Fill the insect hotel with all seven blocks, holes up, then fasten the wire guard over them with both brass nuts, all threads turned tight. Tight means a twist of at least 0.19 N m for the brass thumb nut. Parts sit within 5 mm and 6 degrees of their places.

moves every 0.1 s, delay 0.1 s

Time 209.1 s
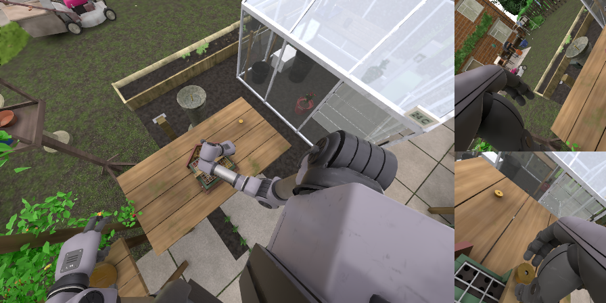C569 R498710333500600499567500575035t515522624i523572625m505572625r489540565l473538559e545653264 L405634234471594518518524405072t515496624i524410626m505410625r489460566l473462559e474650180 E440569

R500500500501447501500r500500501
R500500500501447501500
R500500499501447501500
R500499500501446501500
R500499500500446501500
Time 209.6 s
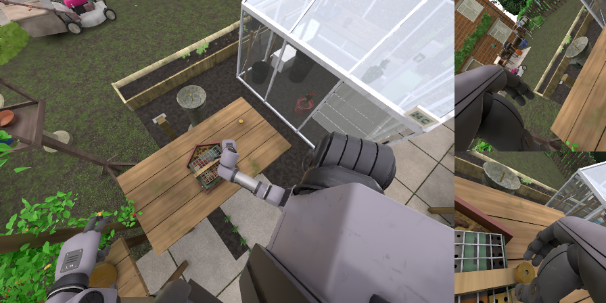C569 R498710333501600500476500597035t515522624i523572625m505572625r489540566l473538559e567651259 L405634234471594518518524405072t515496624i524410626m505410625r489460566l473462559e474650180 E440569

R499499500500448501500
R499499500500447501500
R500500500500448501500
R500500500499447501500
R499500500499447501500
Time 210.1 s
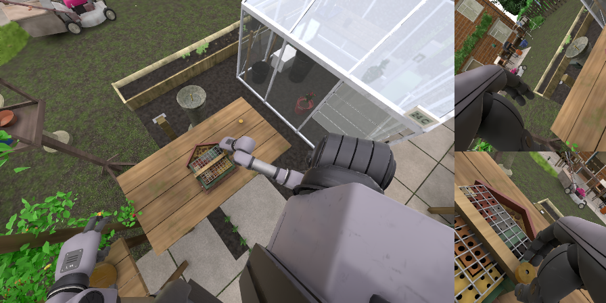C569 R498710333501600501407500536035t515522624i523572625m505572625r489540566l473538559e585647278 L406634234471594518518524405072t515496624i524410626m505410625r489460566l473462559e474650180 E440569

R499499501499448500500
R499499500499447500500
R499499500498448500500
R499499500498450500500t500501500i500499500m500498500
R499499500498460501500t500505500i500496500m500495500
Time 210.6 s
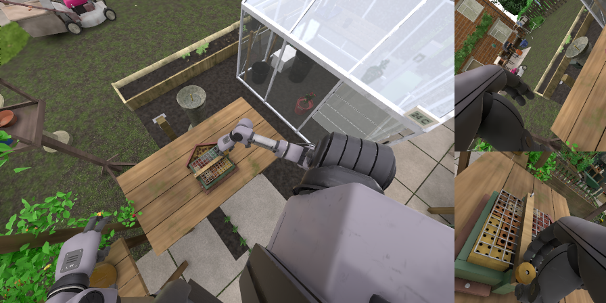C569 R498710333500600501415501447035t515522624i523571625m505571625r489540566l473538559e580643302 L405634234471594518518524405072t515496624i524410626m505410625r489460566l473462559e474650180 E440569

R499500500499472501500m500495500
R501501500499486500500i500496500m500495500
Rt500498500i500496500m500495500
R500501500499506499500i500496500m500495500
R499500500500515499500i500496500m500499500
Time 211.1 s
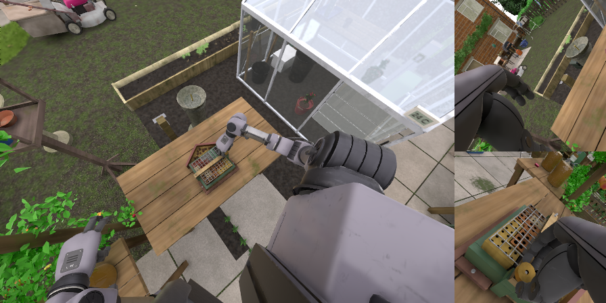C569 R497710333499600500431500428027t515524624i522566625m505564626r489540566l473538559e574644305 L405634234471594518518524405072t515496624i524410626m505410625r489460566l473462559e474650180 E440569

R500500500500529500500t501508499i500498500m500497499
R501500500500540500500t502520495i500494498m500492496r500500497l500500498
R501500500500546500500t503530491i499488496m500487494
R500500500500548501500t504531488i499484494m500484492r500500497l500500497
R500500500501548501500t504531488i499482494m500483492r500500497
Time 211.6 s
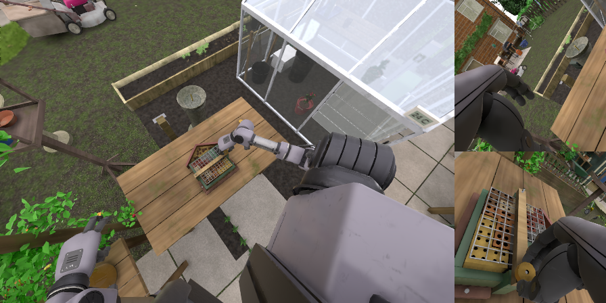C569 R498710333500600499400500492021t514527624i522564625m505563625r489540563l473538557e586644293 L406634234471594518518524405072t515496624i524410626m505410625r489460566l473462559e474650180 E440569

R499500500501547500500t504531488l500500498
R499500500501548500500r500500497l500500498
R500500500501548500500r500501497l500500498
R500500500501548500500
R500500500501545500500r500501498l500501498
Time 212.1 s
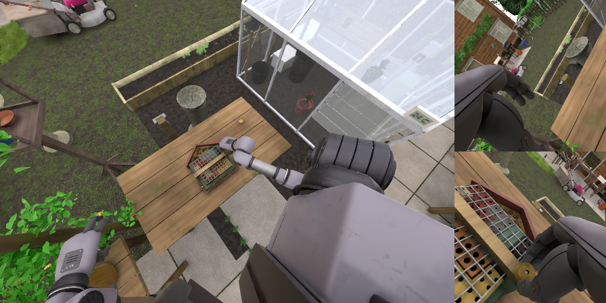C569 R498710333500600499429500570021t514527624i522564625m505562625r488541558l473538554e579649268 L405634234471594518518524405072t515496624i524410626m505410625r489460566l473462559e474650180 E440569

R499499500501529500500
Rr500501498l500501498
hold
Rt505525492i499487496m500487495l500501499
Rt505523493i499488496m500488495r500501499l500501499
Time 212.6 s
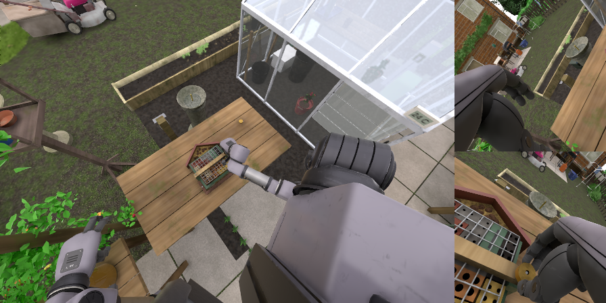C569 R497710333500600500449500586021t513527624i522564625m505562625r488542556l473539552e574650262 L406634234471594518518524405072t515496624i524410626m505410625r489460566l473462559e474650180 E440569

Rl500501499
R500500500500510500500t505528490i499486495m500485493
R500500501500526500500t506531488i499484494m500484492
R499500500500529500500t505532487i499483493m500484492
R499500500500517500500
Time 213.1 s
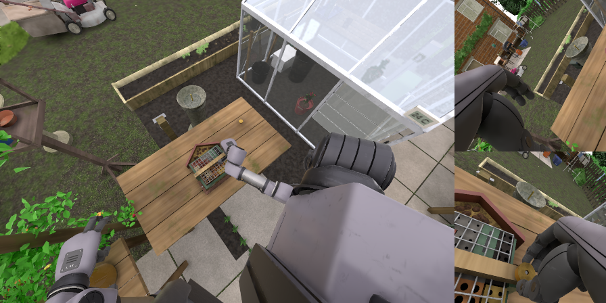C569 R498710333500600500474500597021t514527624i522563625m505562625r488543555l472540551e568651259 L405634234471594518518524405072t515496624i524410626m505410625r489460566l473462559e474650180 E440569

Ri499484494
hold
hold
R500500500500518500500
R500500500500532500500
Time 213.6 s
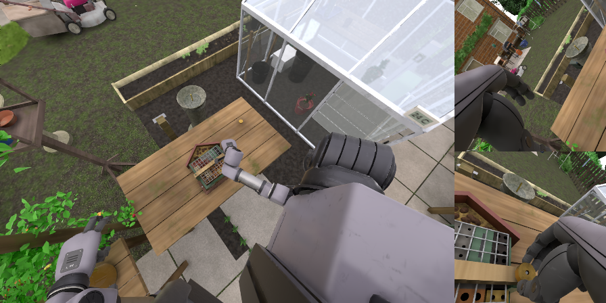C569 R498710333500600500487500599021t514527624i522563625m505562625r488543555l472540551e565652258 L406634234471594518518524405072t515496624i524410626m505410625r489460566l473462559e474650180 E440569

R499500500500525500500
hold
R500500500500502500500t508532487m500483492
hold
R500500500500503500500
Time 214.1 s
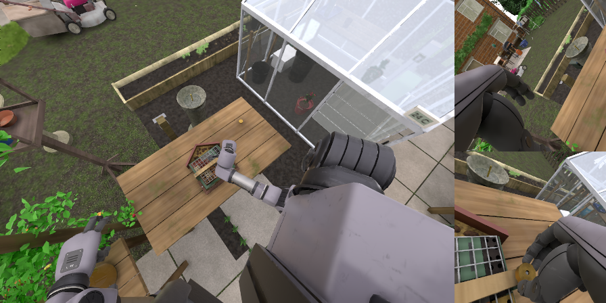C569 R498710333500600500509500600021t514527624i522563625m505562625r488543555l472540551e559652258 L406634234471594518518524405072t515496624i524410626m505410625r489460566l473462559e474650180 E440569

R500500500500518500500
R500500500500531500500
R500500500500524499500
hold
R500500500500502500500
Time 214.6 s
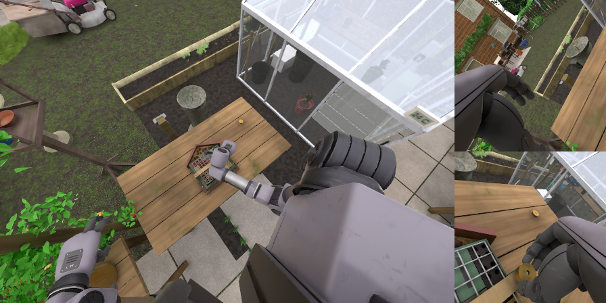C569 R498710333500600500539500592021t513527624i522563625m505562625r488543555l472540551e552653260 L405634234471594518518524405072t515496624i524410626m505410625r489460566l473462559e474650180 E440569

hold
Rt509533487
R500500500500504500500
R500500500500518500500
R500500500500531500500
R500500500500525500500
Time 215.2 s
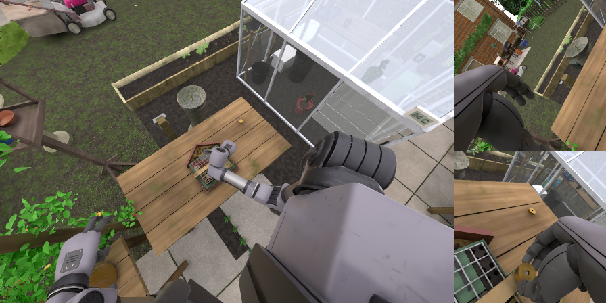C569 R498710333499600500553500585021t513527624i522563625m505562625r488543555l472540551e547653262 L406634234471594518518524405072t515496624i524410626m505410625r489460566l473462559e474650180 E440569

Rt511533487
hold
hold
R500500500499518500500
R501500500499533500500
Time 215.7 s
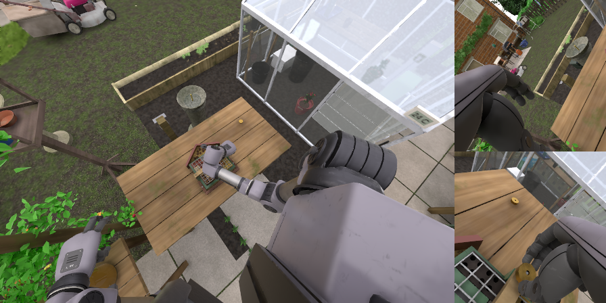C569 R498710333499600500567500574021t512527624i522563625m505562625r488543555l472540551e543652265 L406634234471594518518524405072t515496624i524410626m505410625r489460566l473462559e474650180 E440569

R500500500500526499500
R500500500500511499500t514533487
hold
R499500501
Rt511526492i499487496m500488495
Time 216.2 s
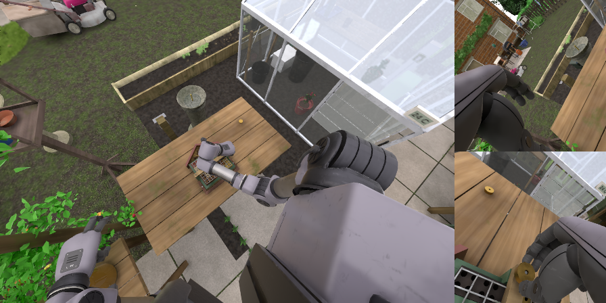C569 R498710333500600500586500552021t511527624i522564625m505562625r488543555l472540551e539652269 L406634234471594518518524405072t515496624i524410626m505410625r489460566l473462559e474650180 E440569

Rt504509498i500496499m500496498
Rt500499500i500501500m500501500
hold
Rt501499500i500501500
Rm500500499
Rt501498500i500503500m500502500
Rt503495500i501508500m500508500r500499503l500499502
Rt504495500m500510500r500499505l500499504
R500499500t503498500i500504500m500506500r500499505l500499504
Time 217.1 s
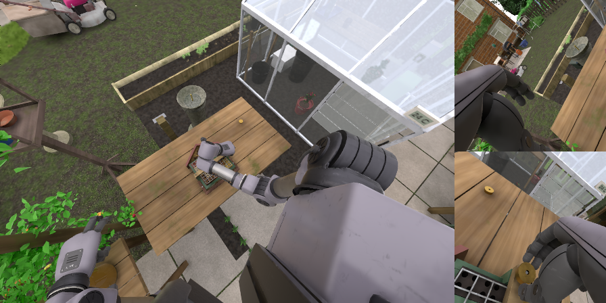C569 R498710333500600500586500551033t512522624i523571625m505569625r488542557l472539552e539652269 L405634234471594518518524405072t515496624i524410626m505410625r489460566l473462559e474650180 E440569

R500499500500499500500t502501500i500500501r500499506l500499505
R500499500500492500500i500499500m500499500r500499505l500499504
R500499500500482500500r500499504l500499504
R501499499500468500500
R500500500500457500500
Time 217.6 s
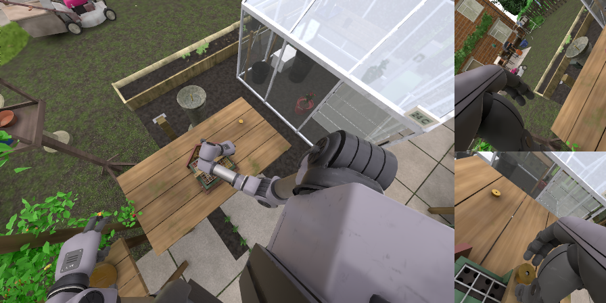C569 R498710333500600500579500561036t514522624i523572625m505572625r489541565l473538558e541652267 L405634234471594518518524405072t515496624i524410626m505410625r489460566l473462559e474650180 E440569

R500501500500452500500r500500501
R500500500500450501500
R501499500500449501500
R500500500500451501500i500499500m500498500
R500500500501463501500t501504500i500496500m500495500
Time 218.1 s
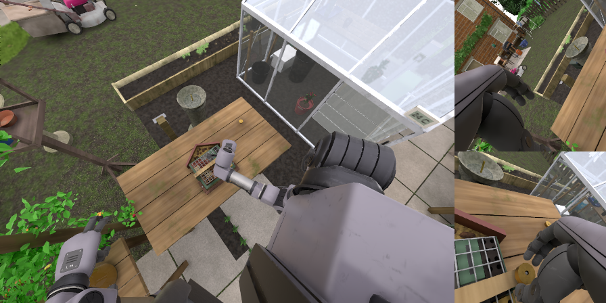C569 R498710333501600499506501600035t514522624i523572625m505572625r489540566l473538559e560652258 L405634234471594518518524405072t515496624i524410626m505410625r489460566l473462559e474650180 E440569

R500501500501475501500
R500502499500486501500i500496500m500495500
Rt500498500i500496500m500495500
Ri500496500m500495500
R500500501500502500500i500496500m500495500
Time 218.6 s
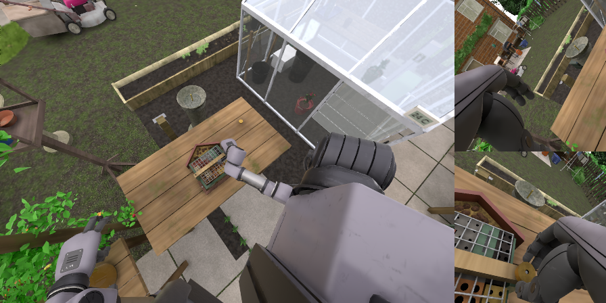C569 R498710333500600500465500594027t515524624i522566625m505565625r489540566l473538559e570651260 L405634234471594518518524405072t515496624i524410626m505410625r489460566l473462559e474650180 E440569

R500500500500503500500t500506499m500497498
R500501499500507500500t502522495i499491497m500491496r500500497l500500498
R501501499500521500500t503534488i499485494m500485492
R500500500500534500500t504536486i499482493m500483492r500500497l500500497
R500500500500527500500t506536485i498480493m500481491r500500497
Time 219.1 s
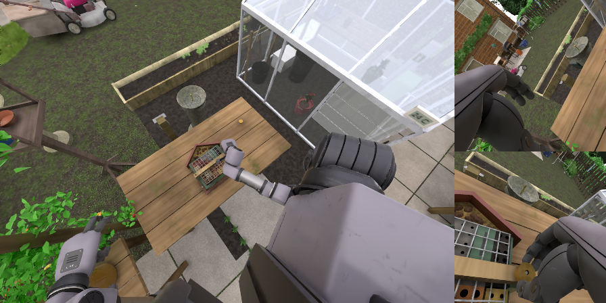C569 R498710333500600500486500599021t512527623i522564625m505563625r489540563l473538558e563652258 L405634234471594518518524405072t515496624i524410626m505410625r489460566l473462559e474650180 E440569

Rt510536485i498482493l500500498
Rm500480491r500500497l500500498
R501500500500501499500t513536485r500500497l500500498
hold
Rt513537484r500501497l500501498
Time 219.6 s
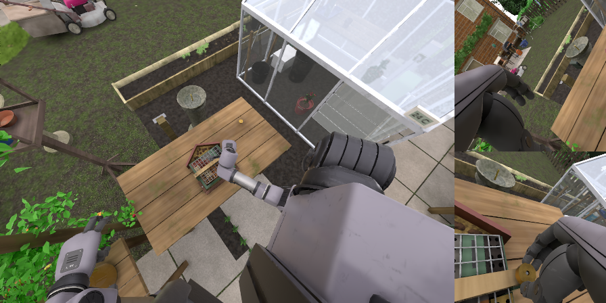C569 R498710333500600500503500600020t509527623i522562625m505562625r489540559l473538554e561652258 L405634234471594518518524405072t515496624i524410626m505410625r489460566l473462559e474650180 E440569

R501500500500503500500
R501500500500518500500t514537484l500501498
R501500499500531500500r500501499
R499500499500525500500
Rt516537484m500483491r500501499l500501499
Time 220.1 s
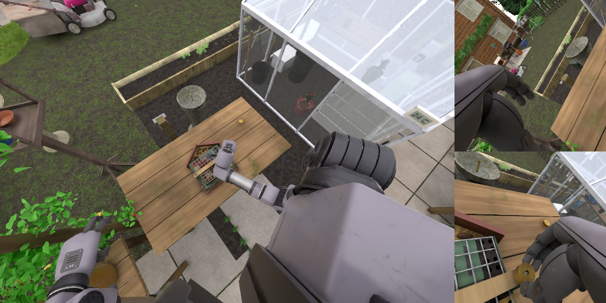C569 R498710333500600500529500596020t509527623i522563625m505561625r488542556l473539552e554652259 L405634234471594518518524405072t515496624i524410626m505410625r489460566l473462559e474650180 E440569

hold
hold
R500500500t511529490i499487496m500486494
R500500500500502500500t504510498i500495499m500495498
Rt499500500i500501500m500501500
Rt499500500
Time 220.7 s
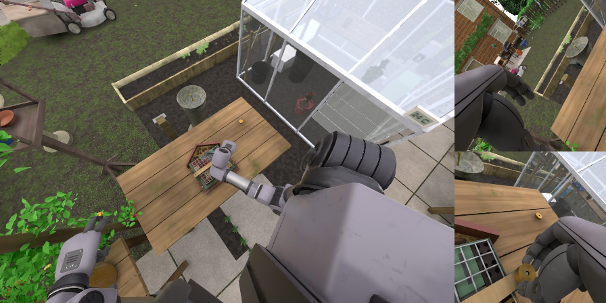C569 R498710333500600500533500594022t511525624i522563625m505563625r488543556l472540551e553652259 L405634234471594518518524405072t515496624i524410626m505410625r489460566l473462559e474650180 E440569

Rt501500500i500501500
Rt501500500i500501500m500501500
Rt501498500i500503500m500503500
R500500500t503495500i501508500m500509500r500499503l500499503
Rt504495500i501510500m500509500r500499505l501498505
Rt503497500i501506500m500506500r500499506l501498505
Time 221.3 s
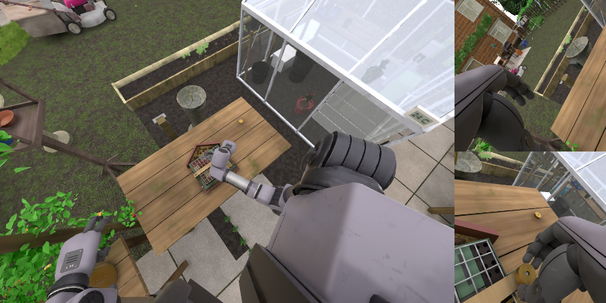C569 R498710333500600500534500594034t512521624i523570625m505570625r488542557l473539553e553652259 L405634234471594518518524405072t515496624i524410626m505410625r489460566l473462559e474650180 E440569

Rt502500500r500499506l500499505
Rt501501500r500499505
hold
Rr500499502l500500501
Rl500500501
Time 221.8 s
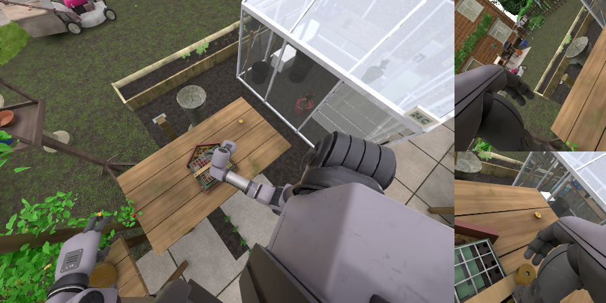C569 R498710333500600500534500594039t515520624i523574625m505573625r489540566l473538559e553652259 L405634234471594518518524405072t515496624i524410626m505410625r489460566l473462559e474650180 E440569

Rr500500501
hold
R500499500
R501492501
R502485504501498501500t500498500i500502501m500503500
R505483512503496502500
R508486520506494502500m500502500
R512492530509491503500
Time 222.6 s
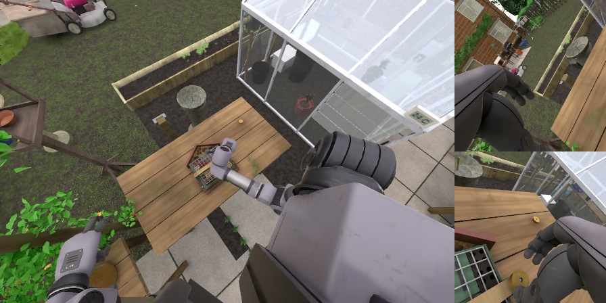C569 R499705337498600503530498595043t515518624i523576626m505576626r489540566l473538559e557653261 L405634234471594518518524405072t515496624i524410626m505410625r489460566l473462559e474650180 E440569

R515499536510488503500
R518502540512487503500
R517503541512487503500
R517504540511487502500
R516504541510487501500
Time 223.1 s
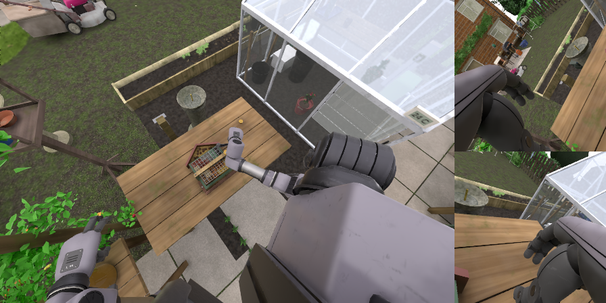C569 R507704357491597521510480598043t515518624i523576626m505576626r489540566l473538559e575650276 L405634234471594518518524405072t515496624i524410626m505410625r489460566l473462559e474650180 E440569

R517505542506487499500
R516506542501488497500
R515507542496488495500
R515508544492487493500
R515507543491487493500
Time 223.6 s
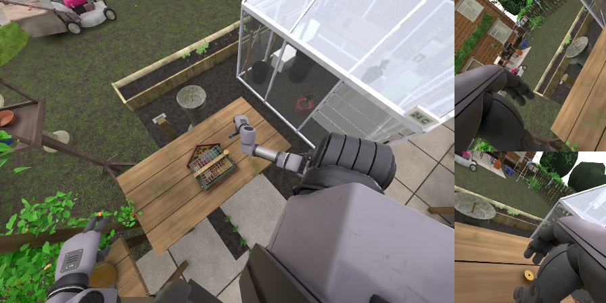C569 R515708379490597521485478596043t515518624i523576626m505576626r489540566l473538559e584644297 L406634234471594518518524405072t515496624i524410626m505410625r489460566l473462559e474650180 E440569

R515508543490487493500
R514511541490488494500
R512515536491490495500
R509523527493492496500
R506530517496495498500
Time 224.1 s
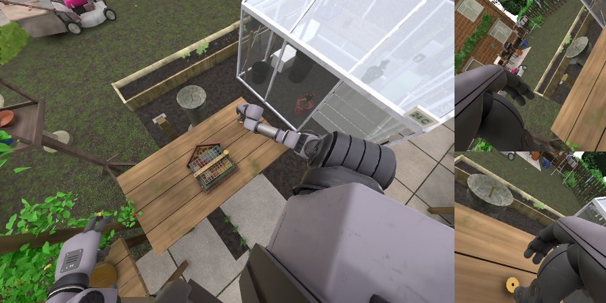C569 R523714400498600503463497593043t515518624i523576626m505576626r489540566l473538559e576638315 L405634234471594518518524405072t515496624i524410626m505410625r489460566l473462559e474650180 E440569

R502533506498498499500
R500529501
R500517499
hold
hold
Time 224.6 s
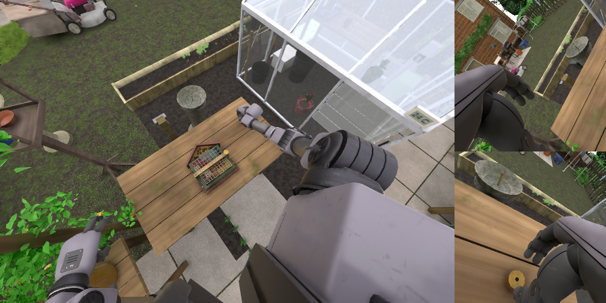C569 R524727402499600499461500592043t515518624i523576626m505576626r489540566l473538559e565640316 L405634234471594518518524405072t515496624i524410626m505410625r489460566l473462559e474650180 E440569

hold
R500506500
R500511500
R499514500500499500500
R500514500
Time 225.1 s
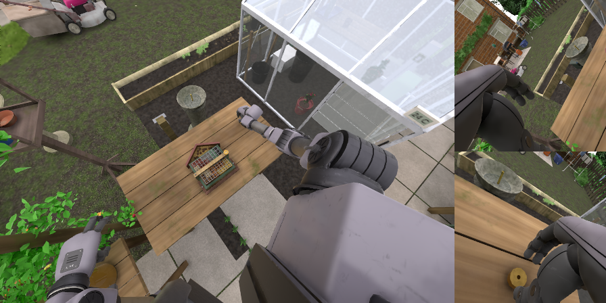C569 R524730402500600500461500592043t515518624i523576626m505576626r489540566l473538559e560640316 L405634234471594518518524405072t515496624i524410626m505410625r489460566l473462559e474650180 E440569

R500512501
R500510501
R500506500
hold
hold
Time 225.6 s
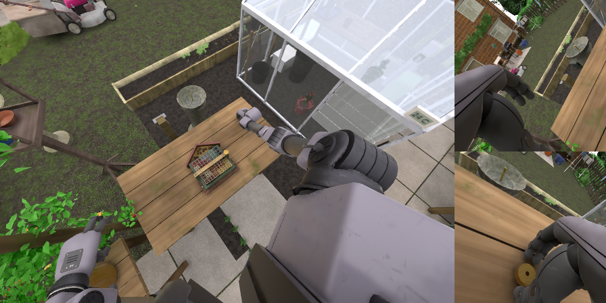C569 R524735403500600500460500592043t515518624i523576626m505576626r489540566l473538559e554640318 L405634234471594518518524405072t515496624i524410626m505410625r489460566l473462559e474650180 E440569

Rt500502500i500497499m500498499
Rt500505500i499493499m500495499
Ri499494500m500495500
Rt500504500m500496500
Rt500504500i500496500m500496500
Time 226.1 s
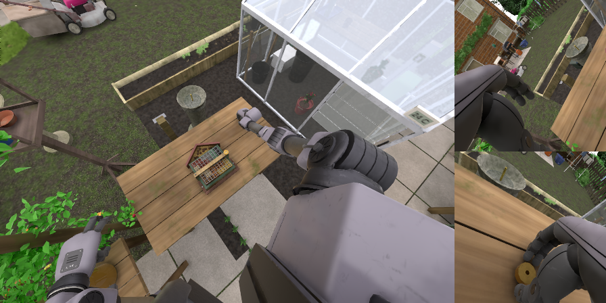C569 R524735402500600500460500592033t515522624i523570625m505571625r489540566l473538559e554640318 L405634234471594518518524405072t515496624i524410626m505410625r489460566l473462559e474650180 E440569

Ri499495500m500496500
Rt500504500i499495500m500496500
Rt500504500i500495500m500496500
Rt500499500i500500499m500496500
Rm500496501
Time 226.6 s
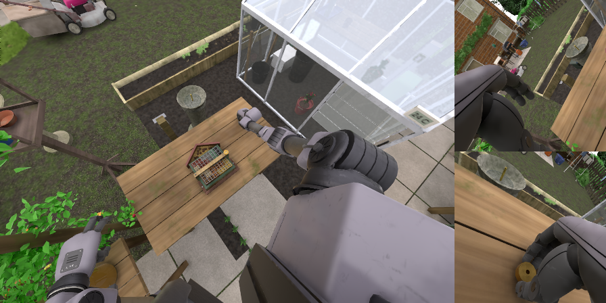C569 R524735403500600500460500592025t514525625i522565626m505565625r489540566l473538559e554640318 L405634234471594518518524405072t515496624i524410626m505410625r489460566l473462559e474650180 E440569

Rt501502499i500498499m500501500
Rt501509499i500495500m500499499r500500499
Rt501513497i499493499m500497498r500500497l500500497
Rt501510498i500495499m500497499
R500499500t501510498i500494499m500496499r500500497
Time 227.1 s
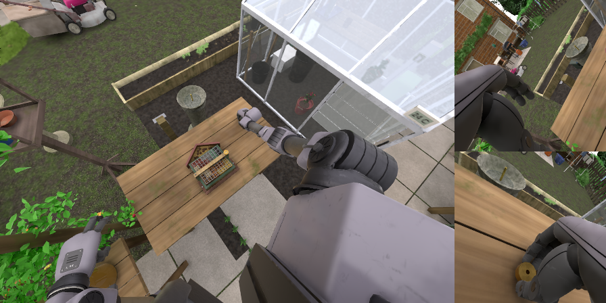C569 R524735403500600500460500592023t515526624i522565626m505564625r489540564l473538558e554640318 L405634234471594518518524405072t515496624i524410626m505410625r489460566l473462559e474650180 E440569

R500493500i499493498r500500497l500500498
R500484500r500500497l500500498
R500472500r500500497l500500498
R500461501t501511497m500496498r500501497l500500498
R500454501t501513497i499493498l500501498
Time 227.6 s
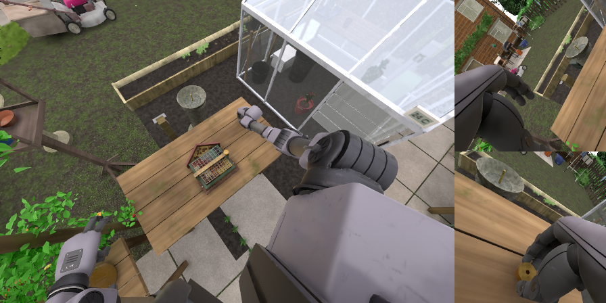C569 R524729402500600500460500592023t514526624i522564625m505564625r489540560l473538555e563640316 L405634234471594518518524405072t515496624i524410626m505410625r489460566l473462559e474650180 E440569

R500453500500500500500t502514497i499492498m500495498r500501497l500501498
R499457499t502515496r500501498l500501498
R499465499
R499480500i499491497r500501499l500501499
Rt502514497r500501499
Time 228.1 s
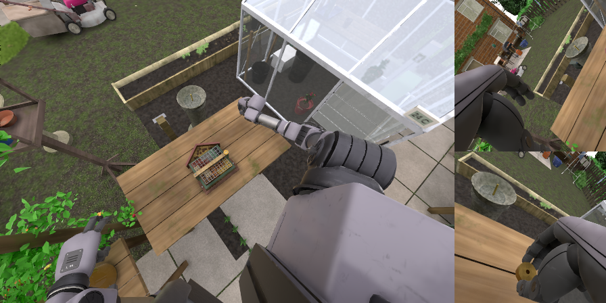C569 R524705402500600500460500592022t514527624i522565626m505564625r488542556l473539552e583633319 L405634234471594518518524405072t515496624i524410626m505410625r489460566l473462559e474650180 E440569

hold
hold
B500501500
B499508500
B495521501
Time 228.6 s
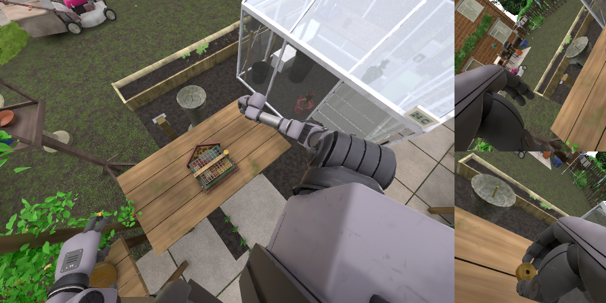C569 R524705403500600500460500592023t514527624i522564625m505564625r488543556l472540551e583633319 L405634234471594518518524405072t515496624i524410626m505410625r489460566l473462559e474650180 E440569

B492536502
B489548502
B488556502
B487559502
B487558502
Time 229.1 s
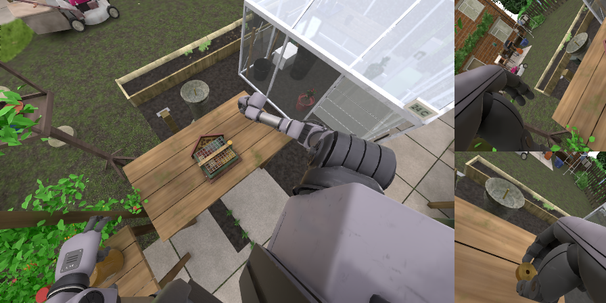C569 R520703396500600500460500592023t514527624i522564625m505564625r488543556l472540551e578632309 L402633227471594518518524405072t515496624i524410626m505410625r489460566l473462559e469648170 E440569

B489549501
B491539501
B494525501
hold
hold
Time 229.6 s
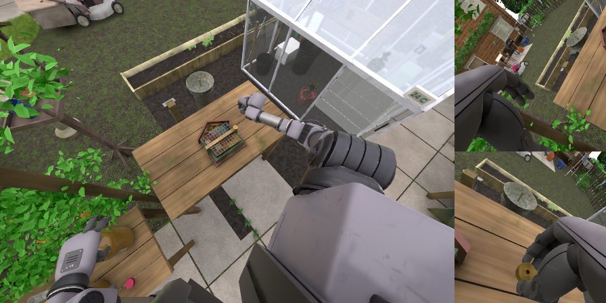C569 R528705396500600500460500592023t514527624i522564625m505564625r488543556l472540551e587633313 L410634228471594518518524405072t515496624i524410626m505410625r489460566l473462559e478650173 E440569

R501498503
hold
hold
hold
hold
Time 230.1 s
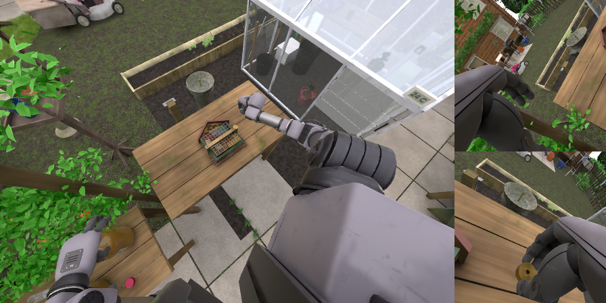C569 R529705398500600500460500592023t514527624i522564625m505564625r488543556l472540551e588633315 L410634230471594518518524405072t515496624i524410626m505410625r489460566l473462559e479650175 E440569

R494499493500495500500
R486499485500490500500
R480499478500486500500
R477499475499484500500
R475499473499482500500
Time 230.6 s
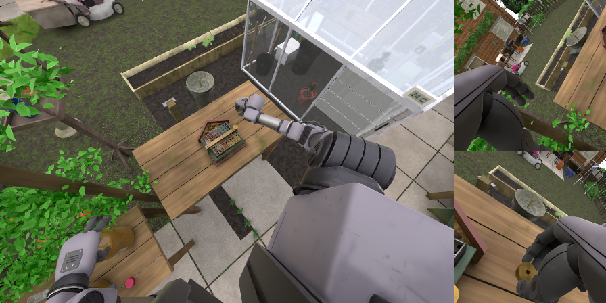C569 R523705391500600500447500584023t514527624i522564625m505564625r488543556l472540551e589634312 L410634230471594518518524405072t515496624i524410626m505410625r489460566l473462559e479650175 E440569

R474499472499481500500
R474498472500481501500
R474498472500481501500
R475499473499482500500
R475498473499482500500
